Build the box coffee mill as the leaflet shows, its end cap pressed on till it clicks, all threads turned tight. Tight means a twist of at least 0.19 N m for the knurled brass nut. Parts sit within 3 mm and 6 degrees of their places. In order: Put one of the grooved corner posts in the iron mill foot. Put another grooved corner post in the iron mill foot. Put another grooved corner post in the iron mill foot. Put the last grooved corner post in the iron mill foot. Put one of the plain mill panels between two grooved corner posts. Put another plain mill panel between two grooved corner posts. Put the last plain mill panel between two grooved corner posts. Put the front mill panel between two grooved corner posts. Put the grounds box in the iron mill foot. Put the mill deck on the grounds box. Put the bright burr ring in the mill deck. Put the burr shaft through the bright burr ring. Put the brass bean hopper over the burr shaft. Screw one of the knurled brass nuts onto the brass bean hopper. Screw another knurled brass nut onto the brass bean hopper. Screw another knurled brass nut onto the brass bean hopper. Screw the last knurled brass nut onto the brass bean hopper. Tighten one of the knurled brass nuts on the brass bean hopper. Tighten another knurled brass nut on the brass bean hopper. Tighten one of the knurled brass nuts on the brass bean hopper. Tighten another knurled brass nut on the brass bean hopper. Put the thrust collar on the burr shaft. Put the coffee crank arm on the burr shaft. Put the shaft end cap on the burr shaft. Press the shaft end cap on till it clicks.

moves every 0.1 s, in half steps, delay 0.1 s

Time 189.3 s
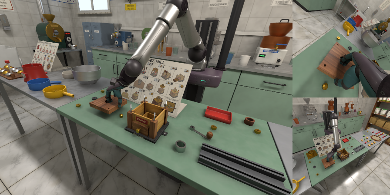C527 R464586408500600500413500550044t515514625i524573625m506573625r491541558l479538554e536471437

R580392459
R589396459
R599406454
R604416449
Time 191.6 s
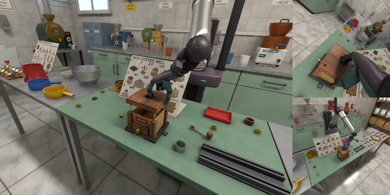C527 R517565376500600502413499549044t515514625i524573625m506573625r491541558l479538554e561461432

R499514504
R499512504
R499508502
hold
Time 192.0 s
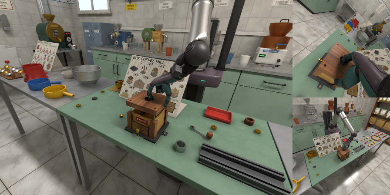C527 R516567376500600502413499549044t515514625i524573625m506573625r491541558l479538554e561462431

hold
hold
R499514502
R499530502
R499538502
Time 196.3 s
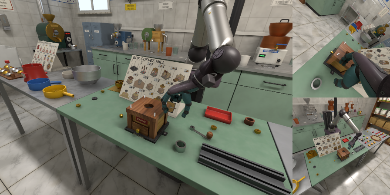C527 R535573356500600501409499542055t515512624i523582625m507582625r490540566l478539559e567472417

R525596460498488499500e501566446
R511578480e497550463
R504546495498496499500
R499522502
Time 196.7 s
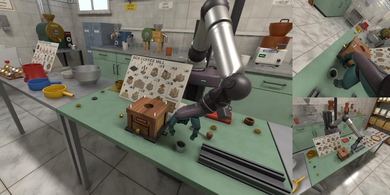C527 R539589349500600501407500536056t515511625i524582625m507582625r490540566l478539559e568482410

hold
hold
hold
hold
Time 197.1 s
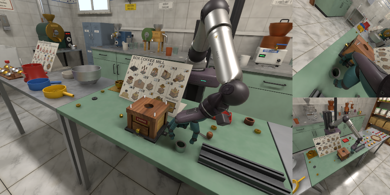C527 R539591349500600501406500535056t515511625i524582625m507582625r490540566l478539559e568482409

hold
R499498502
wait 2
R499514502497500501500
R499528502
R501540503
R499538502
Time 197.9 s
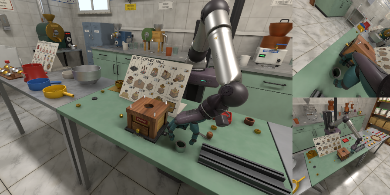C527 R539594349500600500406500535056t515511625i524582625m507582625r490540566l478539559e568484408

R499526502
hold
hold
hold
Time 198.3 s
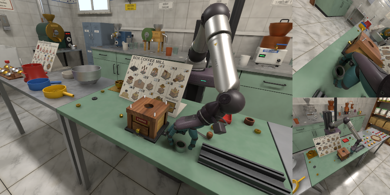C527 R539598349499600500406500535056t515511625i524582625m507582625r490540566l478539559e568486407

Rt500506500i500494500m500494500
Rt500504500i500498500m500498500
Rt501516498i500492499m499492498r500500499l501500499
Rt500504500i500495500m500495500r500500501l501500500
Rt499504500
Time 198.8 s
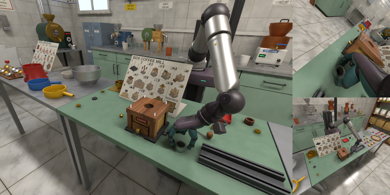C527 R539598349500600500406500535042t516520624i524577625m506576625r490540565l479539559e568486407

Rt499495501i500496501m500500501r500500501
Rt500512498i500495499m500495499r500500499l500500499
Rt502526493i499488497m499489496r500500497l500500497
Rt503530491i499487497m499487496
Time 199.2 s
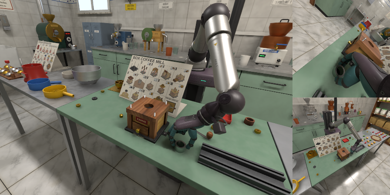C527 R539598349499600500406500535036t515521624i524573625m506573625r490540566l479539559e568486407

Rt502522494i499489498m500490497r500500497
R499494504i498487497m500489497r500500497l501501497
R499474504t501519495i498488497m500490497
R499448504500498500500t501516496i498491498m500492498r500500497
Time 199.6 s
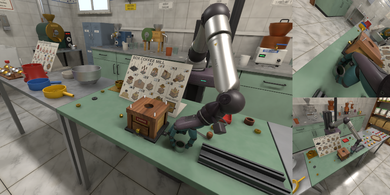C527 R539598349500600500406500535034t515523624i524573625m506572625r490540562l479540555e568486407

R493420510t501514497i499492499m500493498r500500497l500500498
R486400519500496500500t501512498i499493499l500500498e489438547
R472384535500496500500m501494499r500501497l500500498
R458376552500494500500t500511498l500501498
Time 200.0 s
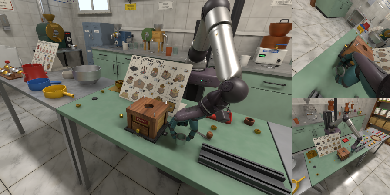C527 R538584350499600500406499534035t515523624i524572625m506572625r490540559l479540553e567475415

R442382570500494500500t500510498i499494499m500495499
R429396584500494500500t500509498m500496499r500501499
R413422594500494500500t500508498i499495499l500501499
R403444599500494500500r499501499
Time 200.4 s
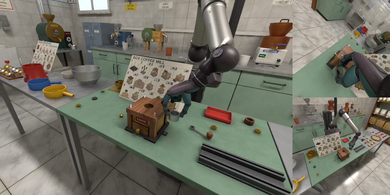C527 R528565362499600499405500530036t515522624i524572625m506572625r490541557l478541551e565461431

R396472597500494500500r499501499e474462574
R401494588500494500500t501511498
R426522562t501513498i499494499m500494498r500501500
R459538535500496500500
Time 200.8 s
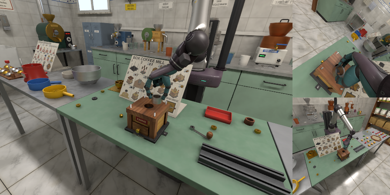C527 R510560378500600499404500527036t515522624i524572625m506572625r490542556l478542551e561456441

R485536514i499493499
Rt501512498
Rt501511498i499494499m500495499
Rt501510498i499495499m500496499
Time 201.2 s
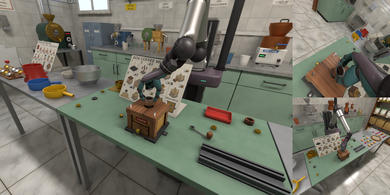C527 R507566381500600499403500525035t515522624i524572626m506572625r490543556l478542551e560457440

Rt501509498i500496499
Rt501508499m500497499
Rt501507499
Rt501508499i499495499m500496499
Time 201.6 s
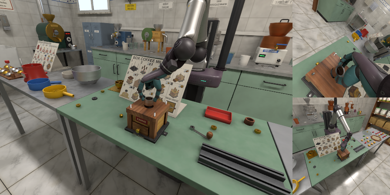C527 R507566381500600499403500525036t515522624i524572625m506572625r490543556l478542551e560457440

Rt501509498
hold
hold
R502504501499500497500t500510498
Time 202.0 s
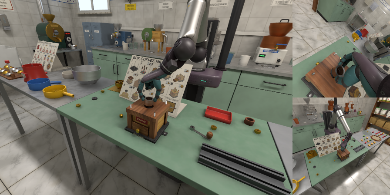C527 R507566381500600499403500525036t515522624i524572625m506572625r490543556l478542551e560457440

R503512499499500496500t501511498i499494499m500495498
R503518499499500496500t501512498
R500518500
hold
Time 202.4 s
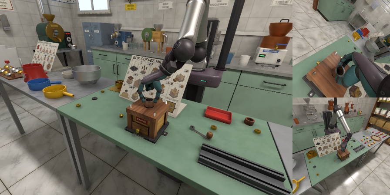C527 R507568380502600499403502525035t515522624i524572625m506572625r490543556l478542551e559458439

R501504503
hold
hold
R501508503
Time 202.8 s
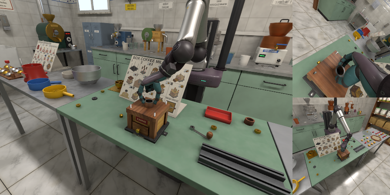C527 R507569380502600499403502525035t515522624i524572625m506572625r490543556l478542551e559458439

R501512503
R501516503499500502500
R502516501
R502514501
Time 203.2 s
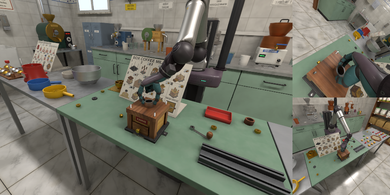C527 R507570381501600499403502526035t514523624i524573625m506573625r490543556l478542551e559459438

hold
Rt502512497i499493498m501492498
hold
Rt503513497m501491498
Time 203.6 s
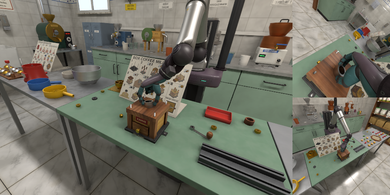C527 R507571381501600498403501526035t514523624i524572625m506574625r490543556l478542551e558459437

Rt502511498i499494499m500493498
Rt501504500i500498500m500498500
R503504499t500499500i500501500m500501500
Rt500497500i500503500m500503500
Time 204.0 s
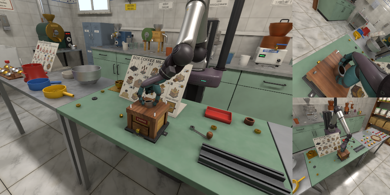C527 R507571381501600499403502526037t513522624i524573625m506575625r490543556l478542551e558459437

Rt500495500i500505500m500504500
Rt501491500i500507500m500506499r500499502l500498504
R501498503t501493500i500505500m501506500r500498506l500499503
Rm501505500r500499504l501498506
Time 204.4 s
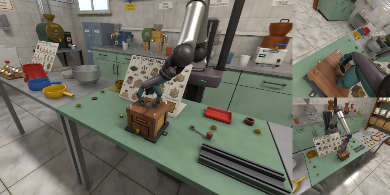C527 R508572380501600499403501525052t514514624i524580625m506582625r490542558l478540553e559459437

Rm501500500r500499503l501499503
Rm500498500r500500502l500500502
Rm500497500l500500502
Rr500500502
Rr500500502
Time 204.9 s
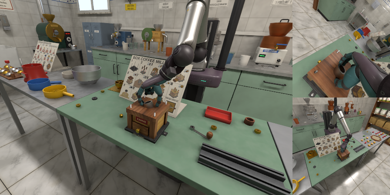C527 R508572380501600499403501525053t514513624i524581625m506581625r490541563l478539558e559459437

Rr500500502l500500502
R499496502t501498500i500502500m500502500r500500502
R499476502499502497500l501500501
R499458504497504495500l501500501
R491456508492516479500r500499501
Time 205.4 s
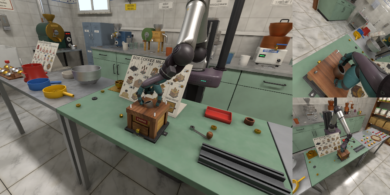C527 R508569380502600498404503526056t515512624i524582625m507582625r490541565l479539559e559458439

R483472513489528463500
R476490517482538450500
R473500519480538450500e435510534
R478502516480532458500e442510532
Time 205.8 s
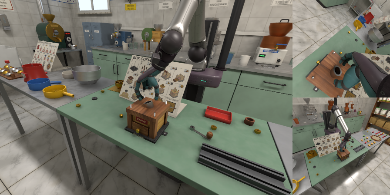C527 R505565382525596487414528543056t515511624i524582625m507582625r490540566l479539560e551458445

R483502513483524469500
R491500508489514482500
R496500505
R499498502499502497500
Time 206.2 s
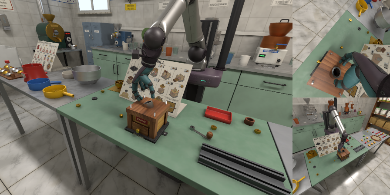C527 R503565383536590476424543549056t515511624i524582625m507582625r490540566l479539560e546458448

hold
hold
R501500503
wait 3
R499492502499488504500
R499486502497474510500
R497476503495456517500
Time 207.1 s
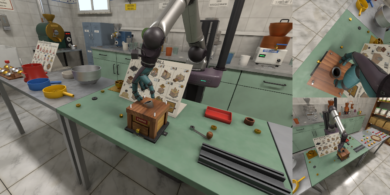C527 R503565383536590477422543546056t515511624i524582625m507582625r490540566l479539560e547458449

R496470505489444522500
R492466506486434525500
R491464508481430526500
R489464509479428525500
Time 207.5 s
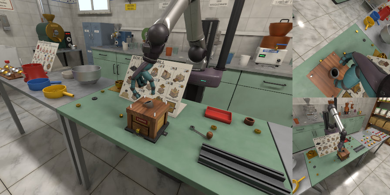C527 R502560384531593483407534514056t515511624i524582625m506582625r490540566l479539560e551453456

R486462510476428522500
R486460510476428517500e482490582
R486464510472428514500
R496486505471428512500
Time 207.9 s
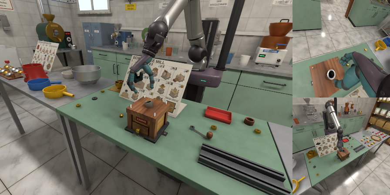C527 R500554385527595483407521469056t515511624i524582625m506582625r490540566l479539560e549451470

R505514497468430507500
R517542493470432503500
R520554492470436501500
R519558493475448500500
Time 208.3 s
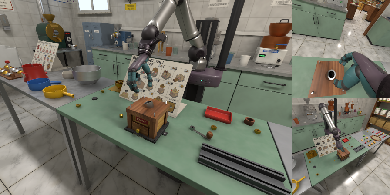C527 R501557385531593479428508431056t515511624i524582625m506582625r490540566l479539560e530461486

R516554495482464498500
R514546494490480499500
R514538494
R514532494498498499500
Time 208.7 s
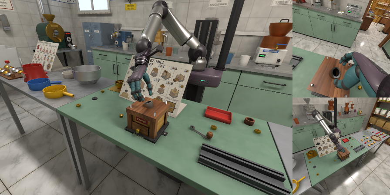C527 R503566383536590477445500417056t515511624i524582625m506582625r490540566l479539560e518475492

R514528494
R512520495
hold
hold
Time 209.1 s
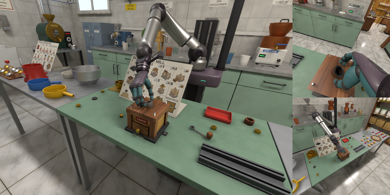C527 R505571382536590476445500417056t515511624i524582625m506582625r490540566l479539560e516476490

R501498503
hold
Rt500507500i500494500m500494500
Rt500504500i500498500m500499500
Rt501517499i499492500m500493499r500500498l500500498
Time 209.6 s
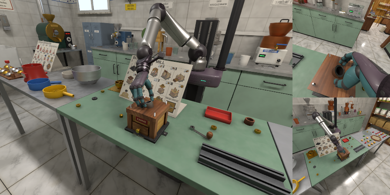C527 R505571382536590476445500417049t515515624i524579625m507579625r490540566l479539560e516476490

Rt502529494i498486498m499487497r500500497
Rt503538488i498480496m499481495r500500497l501500497
Rt503533488i499483496m499485495r500500497
Rt503533487i498480495m500484495r500500497l501501498
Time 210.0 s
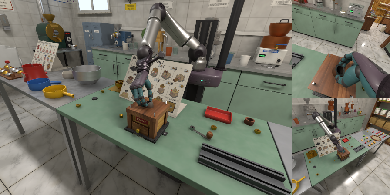C527 R506571382536590476445500417034t515525623i524574625m506573624r490540563l479539557e516476490

Rt503531489i498482496m500485496r500500497l500500498
Rt503528491i498484497m500487497r500500497l500500498
Rt502524493i499487498m500490498r500500497l500500498
Rt502519494i499490498m500493498l500501498
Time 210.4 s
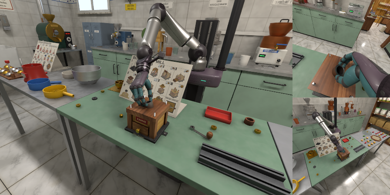C527 R505571382536590476445500417034t515524624i524573625m506572624r490540559l479540554e516476490

Rt501514497i499492499m501495499r500501498l500501498
Rt501508498i499495499m501498499r500501498l500501498
R502492501t500507499i499496499m501499500l500501498
R502486501r500501499
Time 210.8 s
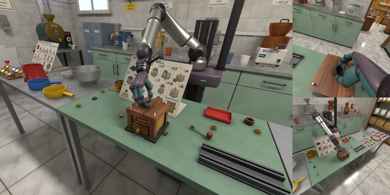C527 R505571382536590476445500417036t515523624i524574625m506573625r490541557l478541552e516476490

R502478501t501511498i499495499m500497499
R502474501500502500500t502515497i499493499m500495499r499502499
R504476501507512498500i499492499m500494499
R506480500513524498500t502516496i499490498m500493498
